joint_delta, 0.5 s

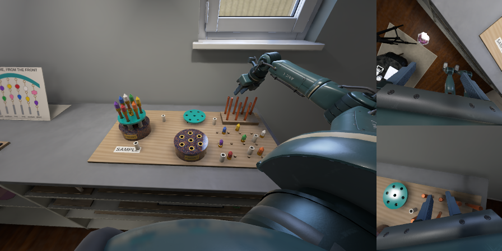R joints 58 81 -48 75 -98 67 2, 510 -616 175, 52 -9 -85, -18 -98 0, 31. L joints -33 130 38 86 123 -90 21, 466 368 296, 0 0 -100, 0 -100 0, 110. Torso joints 402. Base. Head -32 40. Camera 101 -44 489, 65 -40 -65, -52 -85 0

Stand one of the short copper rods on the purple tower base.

R472502490502509462497500
